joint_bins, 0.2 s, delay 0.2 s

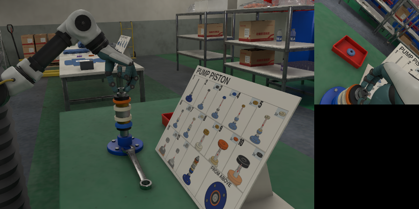R joints 15 12 113 7 -92 9, 486 -293 1005, -1 -1 -100, 99 -10 -1, 21, tips 15 28 124, 23 64 124, 6 64 125, -9 41 57, -22 41 51. Torso joints 444. Base. Camera 240 -1144 1209, 38 88 -29, 91 -40 -4

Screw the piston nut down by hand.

143 146 105 194 119 57 61 128 128 128 127 129 129 128 130 128 129 128 132 128 127 130 128 128 128 128
